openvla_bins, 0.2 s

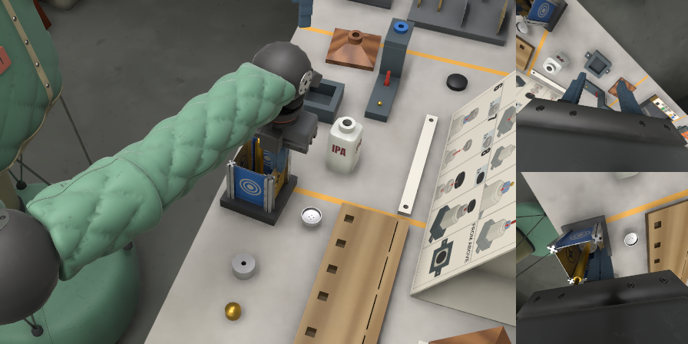R 34 -15 1250, 0 63 78, 91 32 -26, 0. L 74 -282 1288, 0 62 78, -14 -77 62, 56. Camera 1873, 0 -62 -78

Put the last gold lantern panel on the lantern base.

128 129 128 127 128 128 39 128 128 128 128 128 128 131
